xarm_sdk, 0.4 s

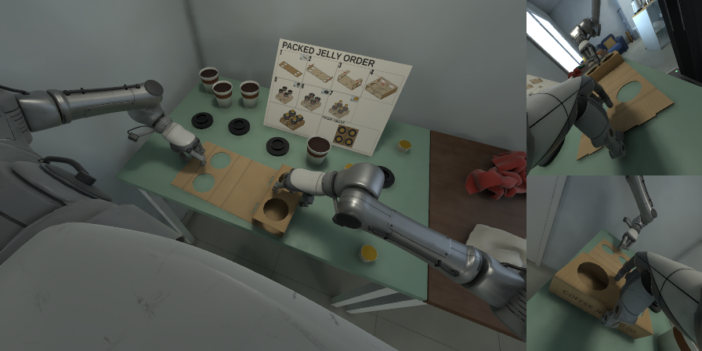R 430 118 56, 0 23 -97, -2 97 23, 48, tips 11 7 134, 16 96 135, 7 47 80, -11 44 71. L 419 466 14, 1 -24 -97, -3 97 -24, 34, tips 14 -14 123, 16 -83 124, 7 -47 81, -11 -43 71. Base. Head 28 57. Camera 114 35 667, 48 26 -84, 47 -88 0
right.set_servo_cartesian([429.9, 118.3, 55.6, 166.4, 0.3, -178.7])
right.set_gripper_position(397)
right.move_thumb(11.4, 6.7, 134.2)
right.move_index(15.8, 95.8, 135.2)
right.move_middle(6.6, 47.0, 80.1)
right.move_ring(-10.6, 43.7, 71.4)
left.set_servo_cartesian([418.5, 466.4, 14.0, -166.3, -0.1, -178.4])
left.set_gripper_position(281)
left.move_thumb(13.7, -14.4, 122.8)
left.move_index(16.3, -82.7, 123.7)
left.move_middle(6.7, -47.1, 80.6)
left.move_ring(-10.7, -43.3, 71.2)
base.move(0.0, 0.0, 0.0)
head.move(28.3, 57.0)

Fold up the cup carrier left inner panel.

right.set_servo_cartesian([430.0, 118.2, 48.7, 167.9, 0.2, -178.7])
right.set_gripper_position(391)
right.move_thumb(10.9, 7.1, 134.4)
right.move_index(16.7, 93.9, 136.2)
right.move_middle(6.7, 47.0, 80.2)
right.move_ring(-10.6, 43.7, 71.5)
left.set_servo_cartesian([418.4, 484.4, 9.8, -167.2, -0.1, -178.5])
left.set_gripper_position(230)
left.move_thumb(14.4, -19.9, 122.2)
left.move_index(16.0, -83.1, 124.0)
left.move_middle(6.5, -47.1, 80.0)
left.move_ring(-10.7, -43.3, 70.6)
base.move(0.2, 0.1, 0.0)
